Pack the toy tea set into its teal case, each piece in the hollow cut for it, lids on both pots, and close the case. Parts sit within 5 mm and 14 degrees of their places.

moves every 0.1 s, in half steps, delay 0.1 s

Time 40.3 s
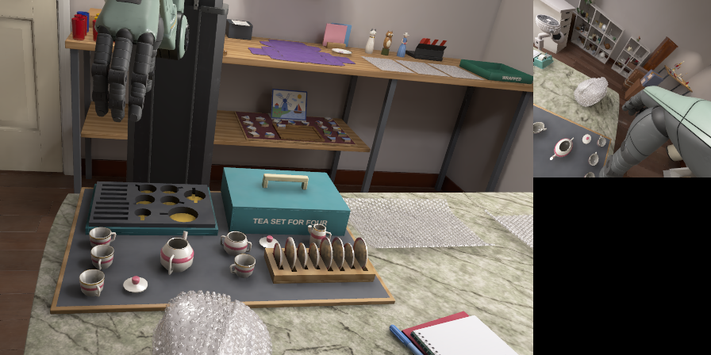C525 R465563432500600500505500400115t519487648i527625649m505626650r484626645e456558530

hold
B496500504
B487500516
B475499530
R502496508 B466499543
R504494509 B459498549
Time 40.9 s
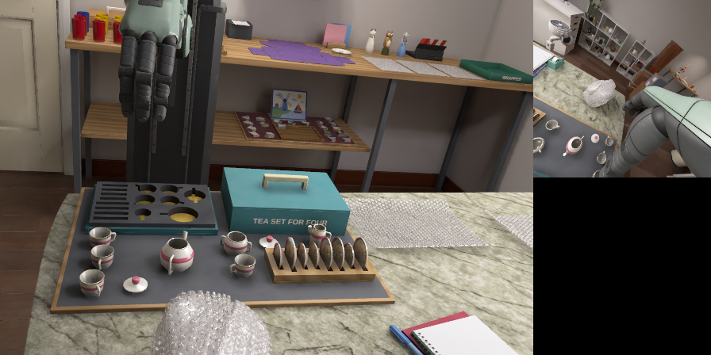C525 R473563440500600501512501401115t519487648i527625649m505626650r484626645e458558535

B457498552
B459498549
B465499542
B474499530
R499502497 B486500517
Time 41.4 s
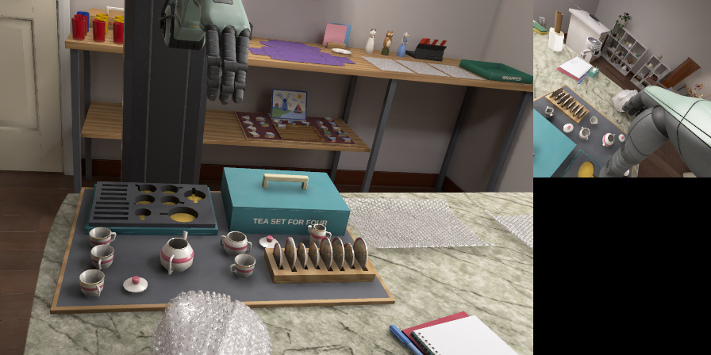C525 R496562468500600500530500404115t519487648i527625649m505626650r484626645e463558559

R499504495
hold
hold
hold
hold
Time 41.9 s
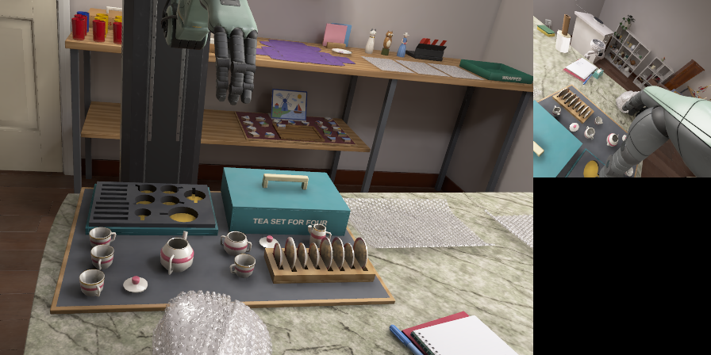C525 R497563470500600500531500405115t519487648i527625649m505626650r484626645e464558563

hold
Ri499500500m500492500r500498500
Ri496500500m500469494r500477500
Ri494500499m501441472r501439484
Ri494500499m502440447r502428448
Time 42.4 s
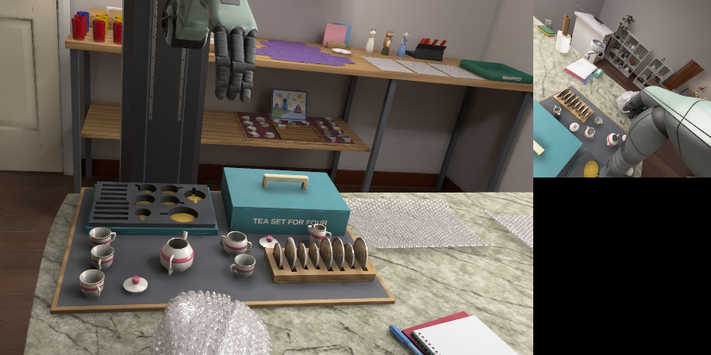C525 R497563470500600500531500405108t519487648i525625649m505603646r484610646e464558563

Rm502464454r502453438
Rr502485455
Rm501497492r501498486
Rm501499493r501500495
Ri500498501
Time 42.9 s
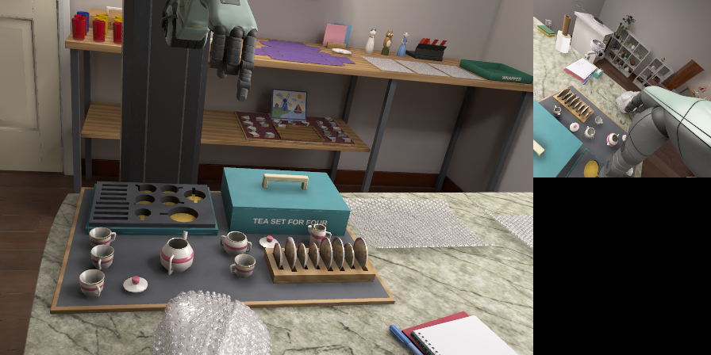C525 R497563471500600500531500405083t520487647i520625648m508553593r487547582e464558563

R500518500t500503501i500490502m500500497
R501548498t500507501i500486501
R507564492t500510501i500486501
R514562487500502500500t500511500i500489500
R524562479t500510500i500490500
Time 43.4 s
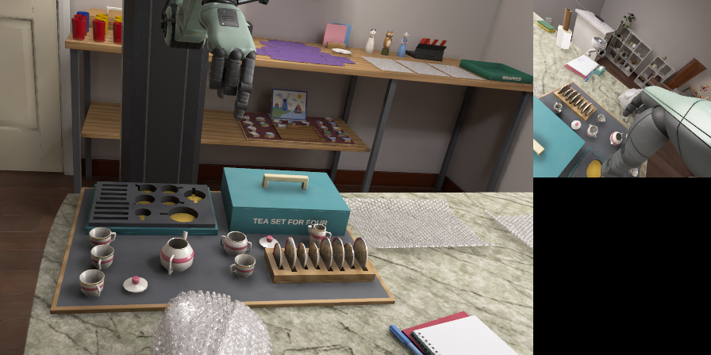C525 R498573469500600501531501405066t520496649i520609650m508553590r487548580e463560566

R533564470498504499500t500510500i500490500
R542568462498504499500t500510500i500495500
R548570456498504499500t500511500i500495500
R553572452498506499500t500501500i500499500
R551572451498506499500t500507500i500489499m500500498r500500498
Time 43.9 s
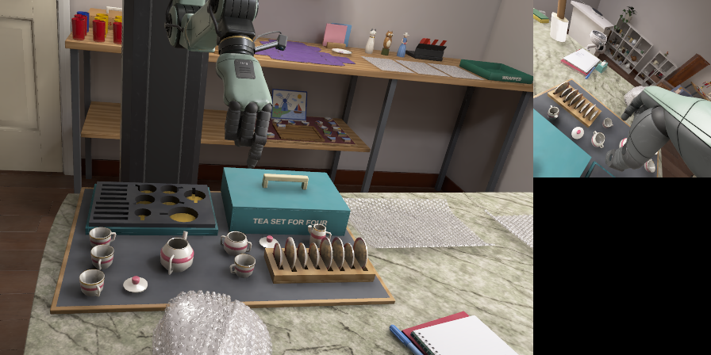C525 R510595458500600501527501404044t520512649i520597650m508553590r487548580e467558563

R553568452499504497500t500501500i500499500m500499500r499500500
R551564451497504498500t500504500i499500500m500500501
R548558456497506498500t500503500m500500501r500500501
R543552460i500501500
R537542468498504499500
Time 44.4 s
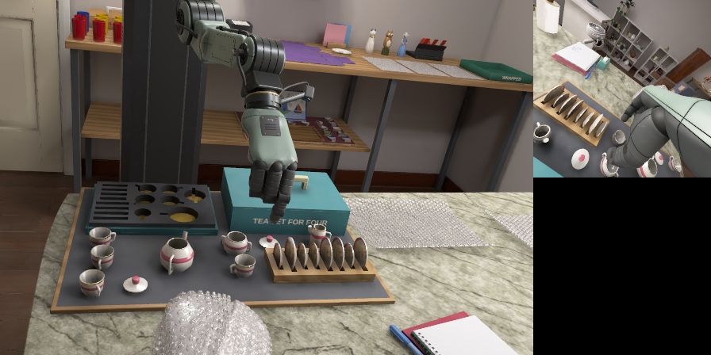C525 R523611447501600501523501403039t520516649i519595650m508552590r486548580e473554553

R526534475
R515524486
R507514492
R504506498
hold
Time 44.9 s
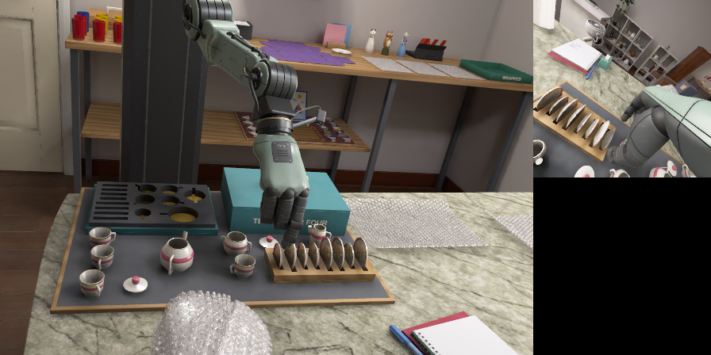C525 R528618442501600501521500402038t520517649i520595650m508552590r487548580e478549546

R500500500
hold
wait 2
R500506500
R500514500
R501524498500502500500
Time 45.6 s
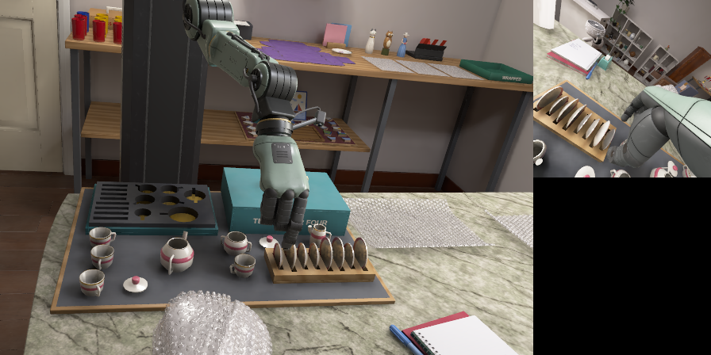C525 R528619442501600500521500402038t520517649i520595650m508552590r487548580e478549546

R501534498
R501536498
R500534500
R500526500
R499516502
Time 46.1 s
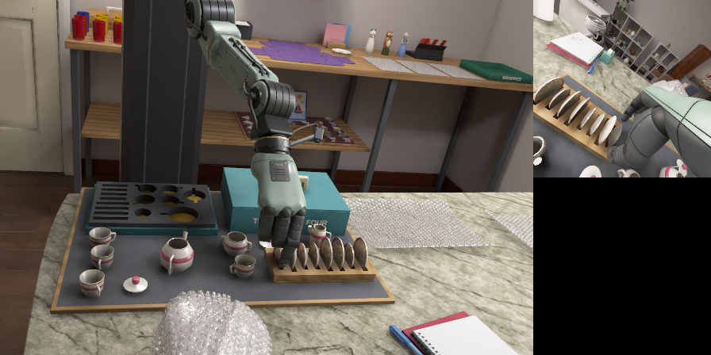C525 R528629442501600501521500402038t520517649i520595650m508552590r487548580e479547543

R500508500
R500502500
hold
hold
Rt500501500i500498500
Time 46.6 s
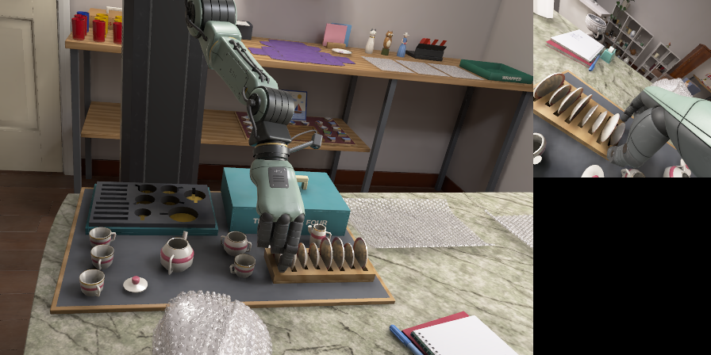C525 R528630441501600500521500402038t520517649i520595650m508552590r487548580e480547543

Rt500504500i500495500
hold
Rt500504500i500495500
Rt500504500i500495500
Rt500504500i500495500
Rt500504500i500495500
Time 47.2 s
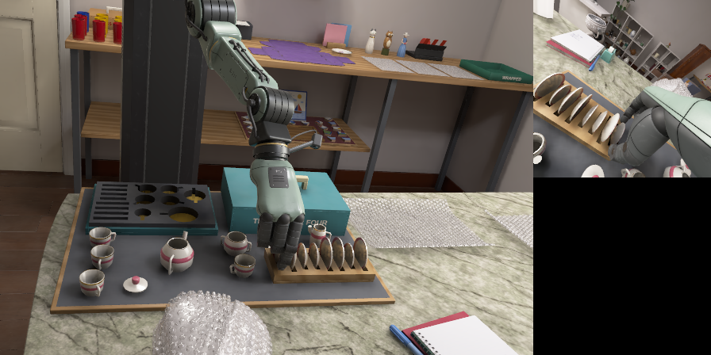C525 R528630441501600500521500402030t520522649i520589650m508552590r487548580e479547543

Rt500502500i500498500
Rt500505499i500495499m500500498r500500498
Rt501509498i501491498m500499496r500500496
Rt501510498i501490498
R500490500t500511498i501489498m500500496r500500496
R499480502m500500496r500500497
R494466503500504500500m500500496r500500497
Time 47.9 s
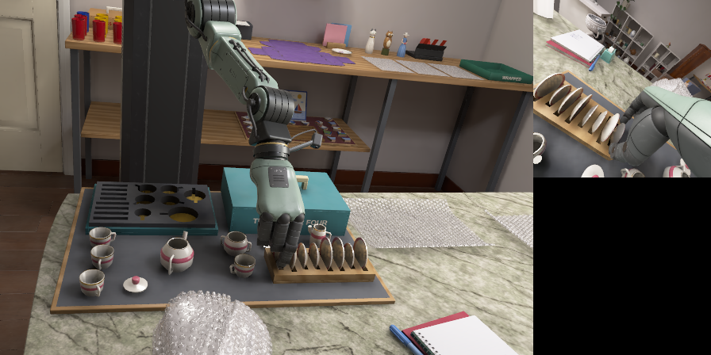C525 R528629441501600500521500402026t520524648i520586650m508552585r487548575e479547543

R484456507500508500500t501511499m500500496r500501497
R467456513500516500500
R450464522500526500500m500500496r500501497
R440478525500534500500
R433492529502536501500m500501497r500501497
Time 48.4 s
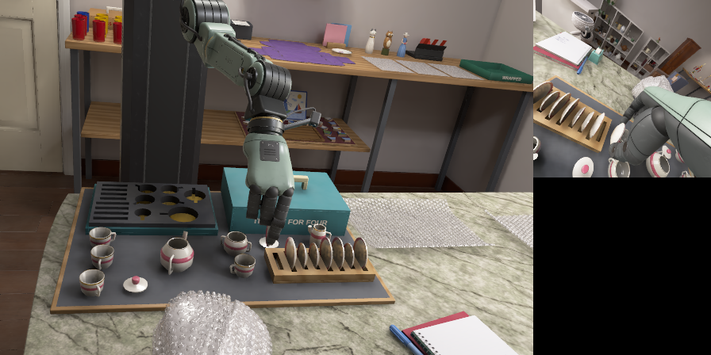C525 R521619445502600500508500400026t519524649i519586650m508552579r487549571e475552551

R429498531501538503500
R428500530501538503500
R428502530502538501500m500501499r500501499
R428502530502538501500
R428502530501538503500
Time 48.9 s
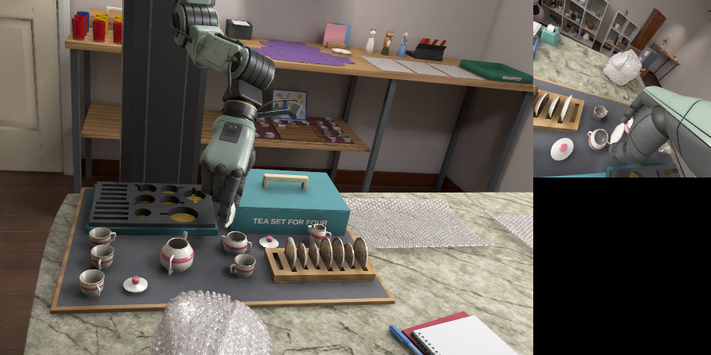C525 R502617453502600500472500404027t519524649i519586650m508553576r487551568e469557562

R428502530501538503500
R429502531501538503500
R429502531502538501500
R428502530500538500500
R427502532501540503500
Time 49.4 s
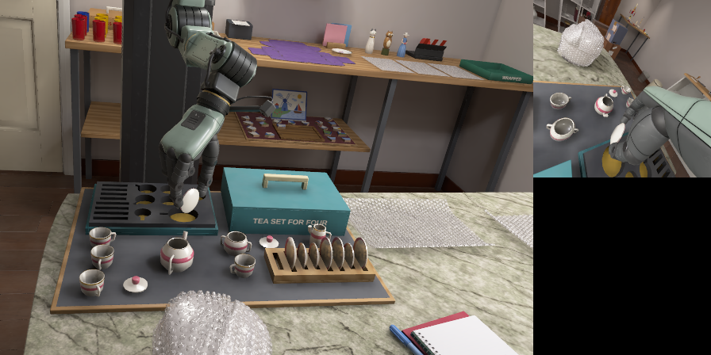C525 R482617462501600500440500420027t519524649i519586650m508554576r487551567e464560569

R429500531501538503500
R428500530502538501500
R429502531502538501500
R429500531501538503500
R428502530501538503500
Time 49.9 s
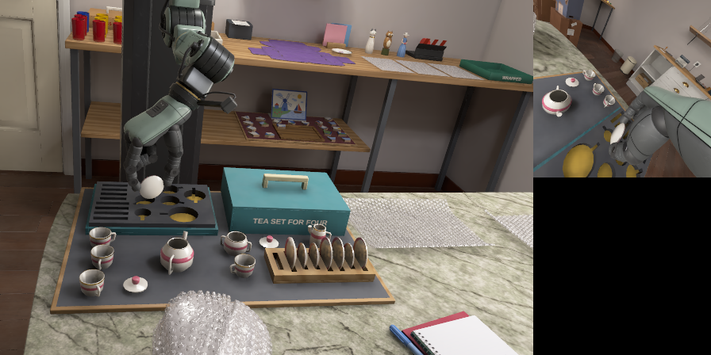C525 R460617471501600499413500450027t519524649i519586650m508554576r487551567e460561574

R430506529502538501500
R441516526502532501500
R451526521502526501500
R470528513502516501500
R485522505499508502500
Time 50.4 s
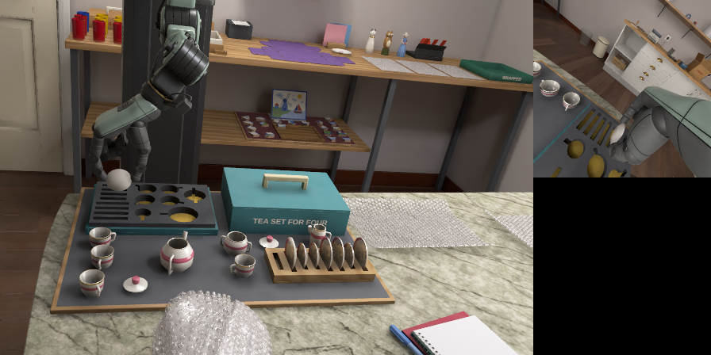C525 R445621478501600500403501477027t519524649i519586650m508554576r487551567e458562574

hold
hold
hold
R500500500
R500502500
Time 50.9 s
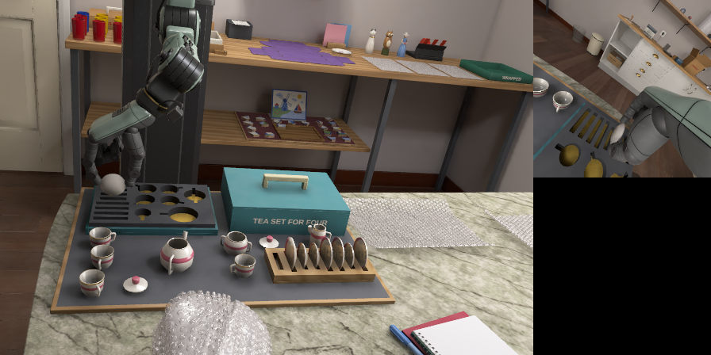C525 R443624479500600499402500480027t519524649i519586650m508554576r487551567e458562574

R500504500
R501508498498498499500
R502512501
R501516503
R499518502
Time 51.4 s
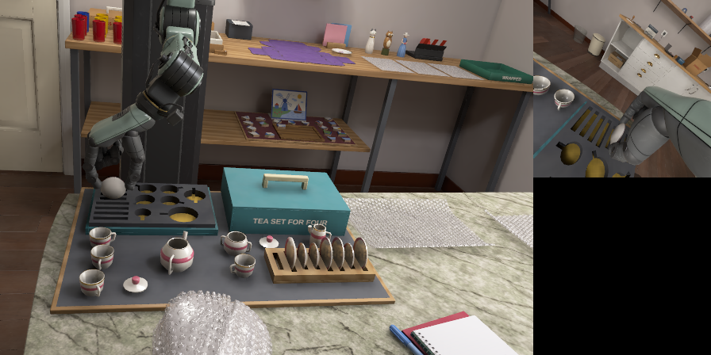C525 R443626479500600499402500479027t519524649i519586650m508554576r487551567e458562575

R499516502
R499512502
R499508502
hold
hold
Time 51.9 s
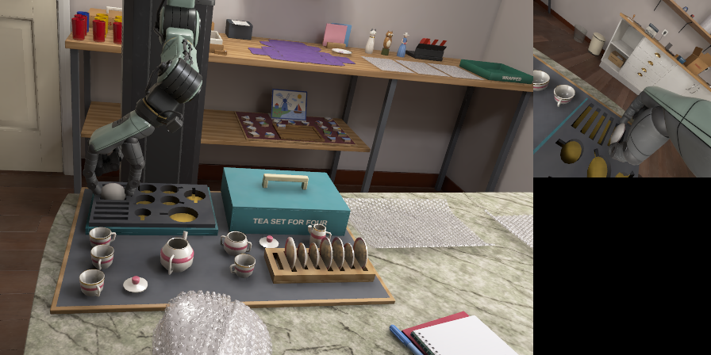C525 R443629479500600498402500479027t519524649i519586650m508554576r487551567e458562575

Rt500505499i501495499
Rt500499500i500499500
Ri500501500
hold
Rt500499500i500501500
Ri500501500
Rt500495500i500505500m500500501r500500501
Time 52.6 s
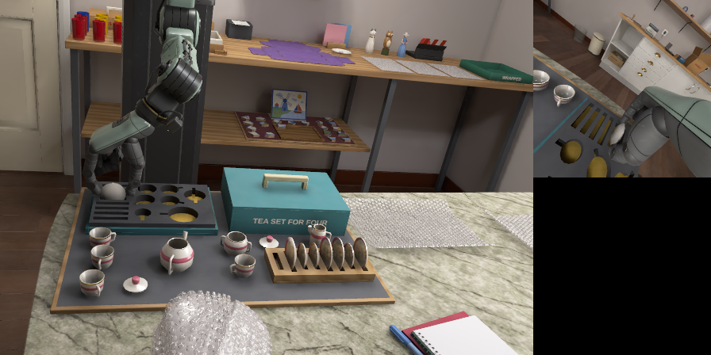C525 R443629479500600498402500479031t519521649i519588650m508554576r487551567e458562575

Rt500493500i500509500m500499506r500498506
Rt500491500i500511500m500498509
Rt500493500i500508500m500498509r500499506
Rm500500507r500499506
Rm500501505r500499506
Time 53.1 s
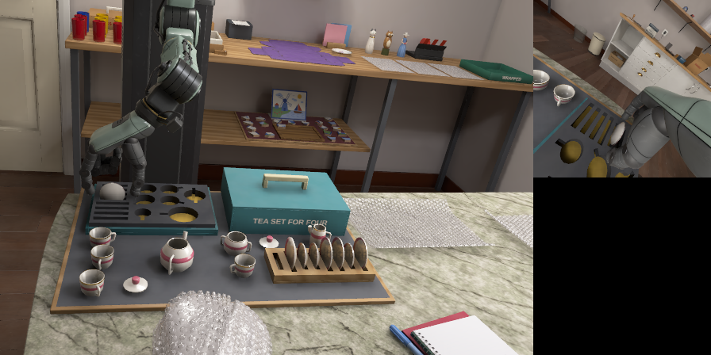C525 R443629479500600498402500479045t519512649i519600650m508551585r487549574e458562575

hold
hold
R500496500
R500486500
R504472500500498500500
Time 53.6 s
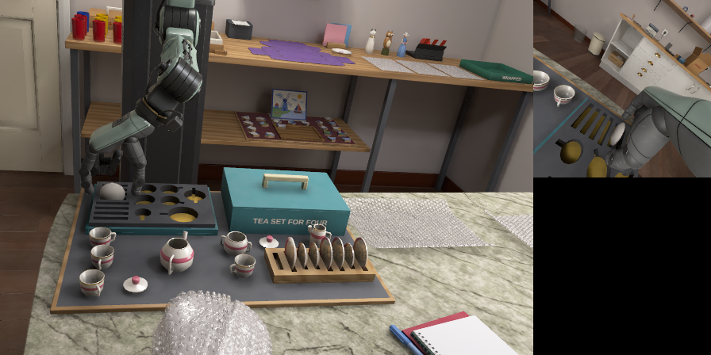C525 R443629479500600498402500479047t519511649i519601650m508553589r487548579e457562575

R511458497500494500500
R525452489500488500500
R542452483500480500500
R560462476502472501500
R570476471502466501500
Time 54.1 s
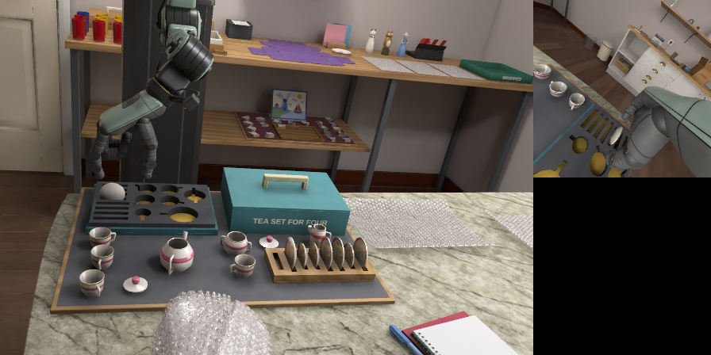C525 R450617477500600498405500467047t519511649i519601650m508553589r487548579e458562576

R575488469500462500500
R575496469501462498500
R575500469501462498500
R575500469499462497500
R575500469499464497500
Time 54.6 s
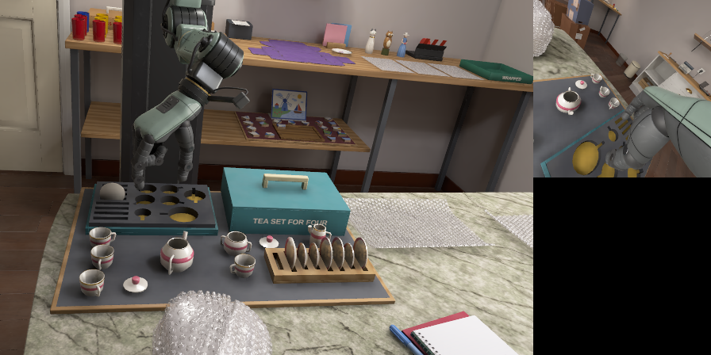C525 R473614467500600500426500433047t519511649i519601650m508553589r487548579e463561571

R577502470499464497500
R577502470498462499500
R575500469500462500500
R575500469501462498500
R575500469499462497500
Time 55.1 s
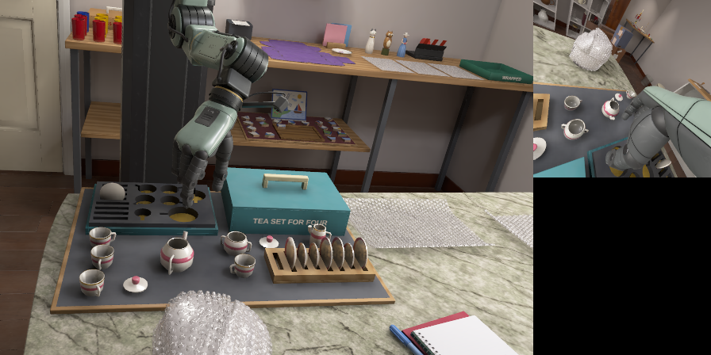C525 R492614459500600500451500413047t519511649i519601650m508553589r487548579e466559567

R575500469499462497500
R575500469499464497500
R575500469498464499500
R574500471500462500500
R573500468501462498500
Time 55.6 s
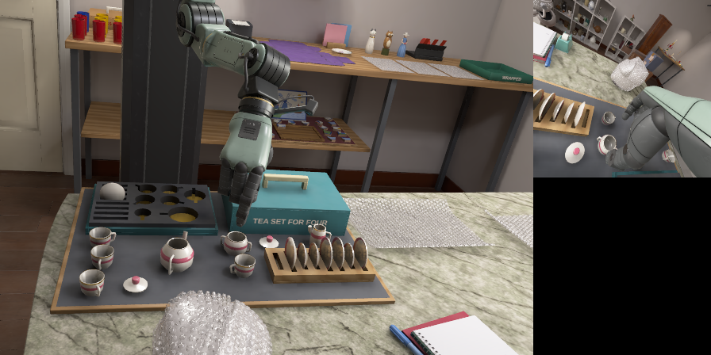C525 R516615450500600501489501401047t519511649i519601650m508553589r487548579e474554556

R573500468499464497500
R569504472499466497500
R557510477499472497500
R539514483499480497500
R522518490498488499500
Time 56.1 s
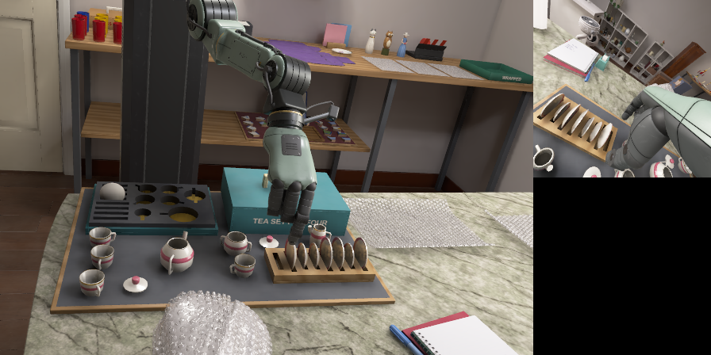C525 R532616443500600501516501401047t519511649i519601650m508553589r487548579e480549547

R507514495
R501506498
R499502502501500498500
hold
hold
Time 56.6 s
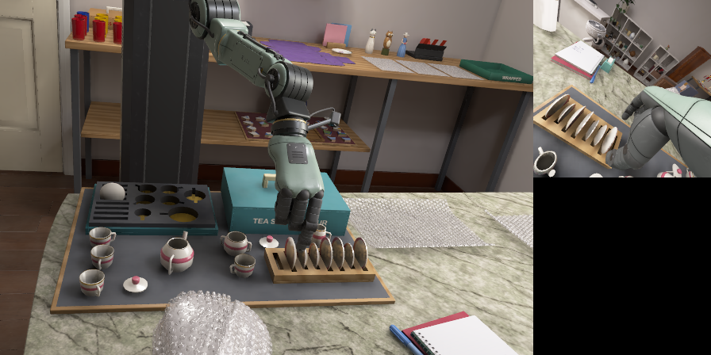C525 R534618443500600501520501402047t519511649i519601650m508553589r487548579e481547545

R500506500
R500514500
R500526500
R498534499
R497536501
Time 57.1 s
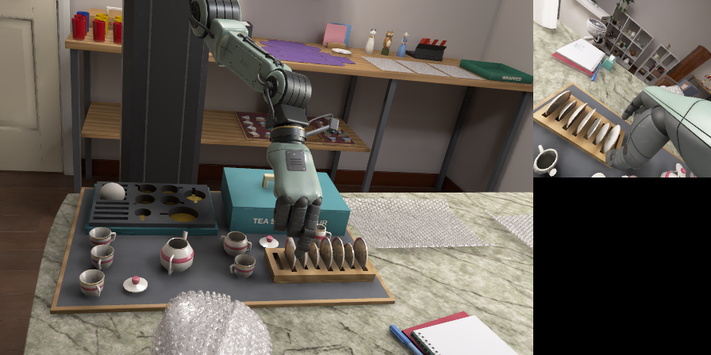C525 R534623443501600501520501402047t519511649i519601650m508553589r487548579e482547544

R500532500497500501500
R500526500
R502518501
hold
hold
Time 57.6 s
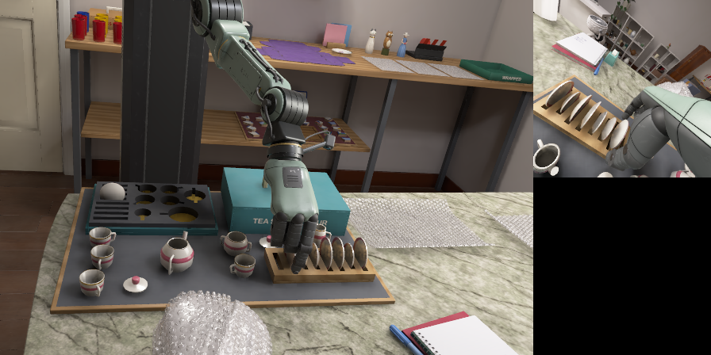C525 R534630443500600500520500402047t519511649i519601650m508553589r487548579e483545542

hold
Rt500503500i500496500
Rt500505500i500495500
Ri500495500
Rt500504500i500495500
Rt500504500i500495500
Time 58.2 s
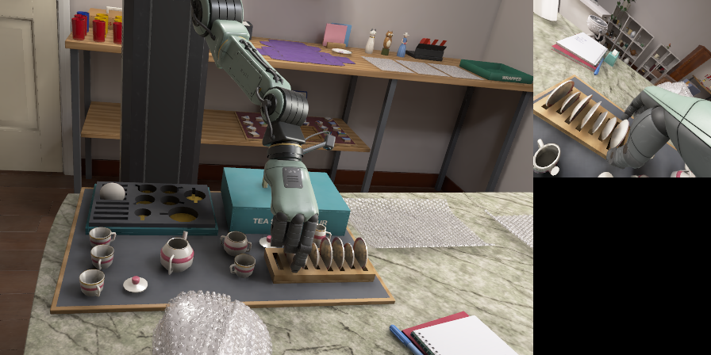C525 R534630443500600500520500402040t519515649i519596650m508553589r487548579e483545542

Rt500504500i500495500
Rt500502500i500498500
Rt501505499i501495499m500500498r500500498
Rt501510499i501491499m500500496r500500496
Ri501491499
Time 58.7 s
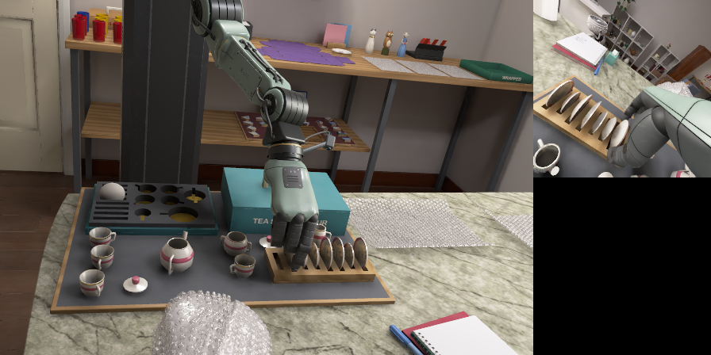C525 R534630443500600500520500402037t519517649i519593650m508553587r487548577e483546542

R500496500t500511499i501489499m500500496r500500496
R500486500m500500496r500500497
R496470500m500500496r500500497
R489456503500504500500t501511499m500500496r500501497
R476448505500512500500
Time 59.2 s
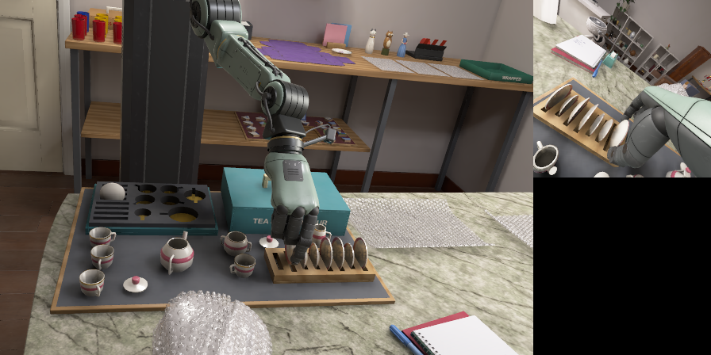C525 R533624443500600500519499402037t519517649i519592650m508553581r487549572e481548545

R458446508502522501500m500500496r500501497
R444452510502530501500
R433466513500534500500m500501497r500501498
R429480512500538500500
R428492514502538501500r500502498
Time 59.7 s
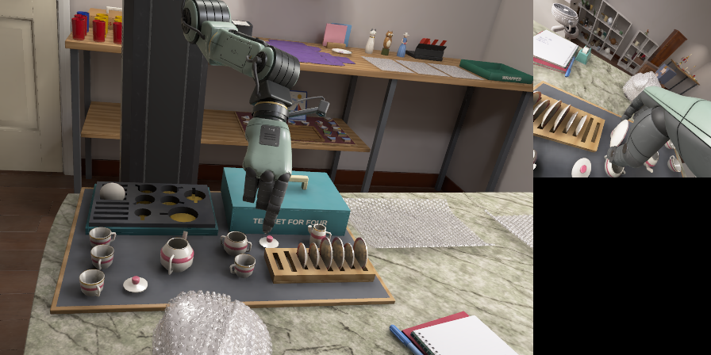C525 R519613445501600499494499400037t519517649i519592650m508553576r487550569e476552552

R428498514502538501500
R428502514501538503500
R429502512501538503500
R426502513501538503500
R426500513502538501500
